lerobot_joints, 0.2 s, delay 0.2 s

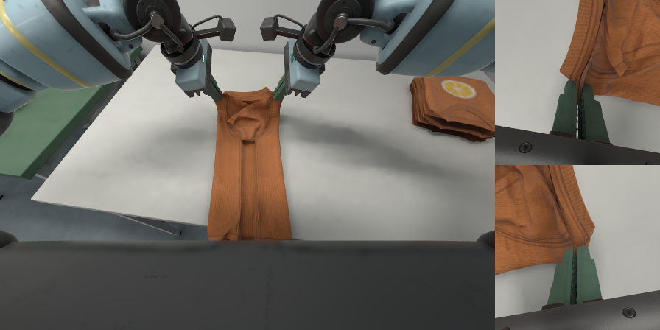R joints 134 33 -91 100 -93 71 -23, 584 -79 890, 30 27 -91, 95 -1 31, 2. L joints 123 32 -78 99 -99 81 -25, 584 79 889, 29 -26 -92, -95 1 -30, 4. Torso joints 284. Base. Head 0 60. Camera 217 0 1167, 50 0 -87, 0 -100 0
{"right_j1.pos": 133.6, "right_j2.pos": 33.0, "right_j3.pos": -91.1, "right_j4.pos": 100.3, "right_j5.pos": -92.6, "right_j6.pos": 70.8, "right_j7.pos": -23.2, "right_grip.pos": 2, "left_j1.pos": 123.3, "left_j2.pos": 31.6, "left_j3.pos": -77.7, "left_j4.pos": 99.4, "left_j5.pos": -99.0, "left_j6.pos": 80.8, "left_j7.pos": -25.3, "left_grip.pos": 4, "t1.pos": 283.6, "forward.pos": 0.0, "left.pos": 0.0, "turn_left.pos": 0.0, "pan.pos": 0.0, "tilt.pos": 60.3}

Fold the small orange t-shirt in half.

{"right_j1.pos": 134.3, "right_j2.pos": 35.2, "right_j3.pos": -91.1, "right_j4.pos": 106.0, "right_j5.pos": -96.5, "right_j6.pos": 69.4, "right_j7.pos": -19.2, "right_grip.pos": 2, "left_j1.pos": 123.4, "left_j2.pos": 33.8, "left_j3.pos": -77.5, "left_j4.pos": 105.4, "left_j5.pos": -102.5, "left_j6.pos": 79.5, "left_j7.pos": -21.9, "left_grip.pos": 3, "t1.pos": 283.6, "forward.pos": -0.1, "left.pos": -0.2, "turn_left.pos": 0.0, "pan.pos": 0.0, "tilt.pos": 60.2}
